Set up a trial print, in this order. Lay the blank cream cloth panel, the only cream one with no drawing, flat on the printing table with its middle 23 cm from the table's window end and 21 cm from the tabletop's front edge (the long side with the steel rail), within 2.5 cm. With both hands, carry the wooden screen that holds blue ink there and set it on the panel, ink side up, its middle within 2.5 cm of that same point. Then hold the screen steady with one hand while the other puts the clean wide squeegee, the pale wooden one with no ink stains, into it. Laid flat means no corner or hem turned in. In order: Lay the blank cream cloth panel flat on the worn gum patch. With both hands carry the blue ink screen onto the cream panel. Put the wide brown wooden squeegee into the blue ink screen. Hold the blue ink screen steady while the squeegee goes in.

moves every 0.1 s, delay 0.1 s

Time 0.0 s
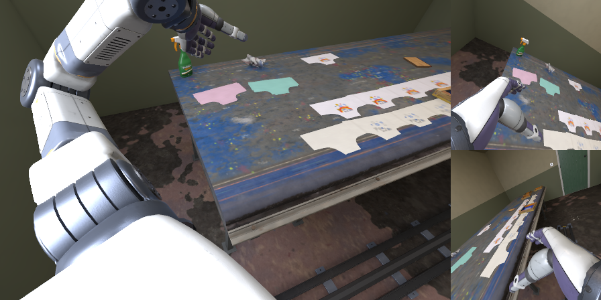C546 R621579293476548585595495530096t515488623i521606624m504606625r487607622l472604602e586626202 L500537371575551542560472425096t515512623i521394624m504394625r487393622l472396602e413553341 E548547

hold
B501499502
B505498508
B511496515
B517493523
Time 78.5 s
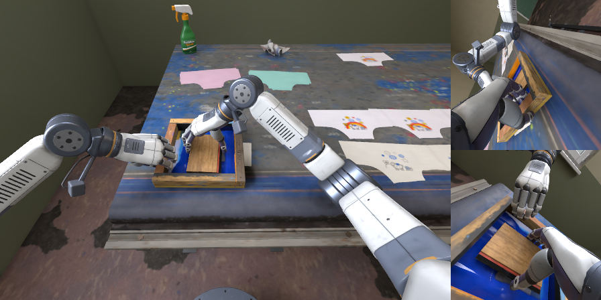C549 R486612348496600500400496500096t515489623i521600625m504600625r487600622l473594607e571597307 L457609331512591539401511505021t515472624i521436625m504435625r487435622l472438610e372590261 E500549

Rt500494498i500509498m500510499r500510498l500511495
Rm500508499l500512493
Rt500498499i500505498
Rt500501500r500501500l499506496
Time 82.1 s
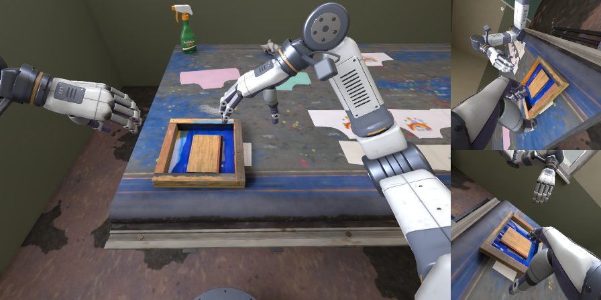C549 R516577341496600500400496500096t515485622i521608622m504609624r487609620l472607601e590583308 L439577333512591539401511505055t515488624i521419626m504418625r487418622l472416609e368577264 E500549

hold
hold
hold
hold
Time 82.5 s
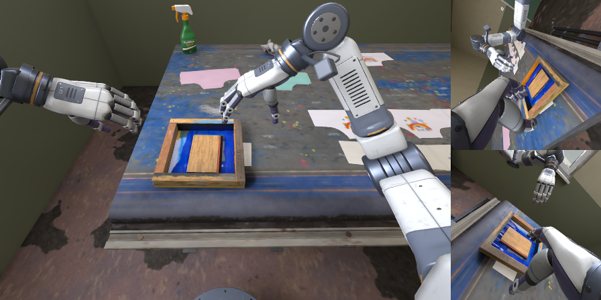C549 R516577341496600500400496500096t515485622i521608622m504609624r487609620l472607601e590583308 L439577333512591539401511505055t515488624i521419626m504418625r487418622l472416609e368577264 E500549

done
